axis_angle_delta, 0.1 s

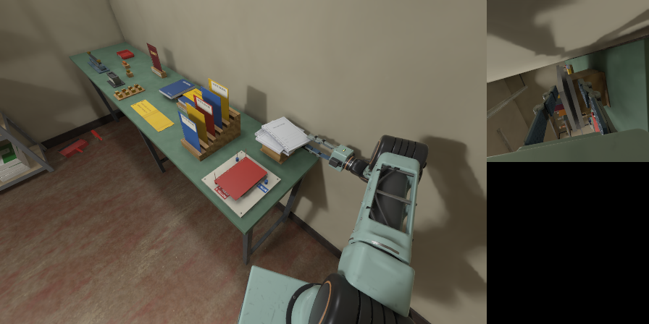R 718 26 117, 54 83 -11, -6 -9 -99, 50. Base. Head 16 50. Camera -6 156 759, 62 18 -77, 28 -96 0

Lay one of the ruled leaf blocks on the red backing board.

position: 0.6 0.2 0.8; rotation: 0.88 -0.48 0.00 4.2
base: 0.0 0.0 0.0
head: -0.1 0.0
